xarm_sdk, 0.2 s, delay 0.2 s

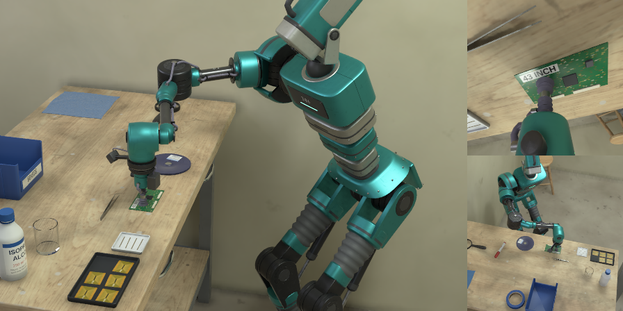R 565 -79 1, -1 0 -100, -80 -60 1, 0. Camera 1235 1213 852, -53 -73 -44, -82 57 4
arm.set_servo_cartesian([565.5, -78.9, 1.0, 179.5, 0.1, -53.0])
arm.set_gripper_position(0)

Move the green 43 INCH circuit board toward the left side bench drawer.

arm.set_servo_cartesian([564.9, -79.7, -1.0, 179.5, 0.1, -53.0])
arm.set_gripper_position(850)
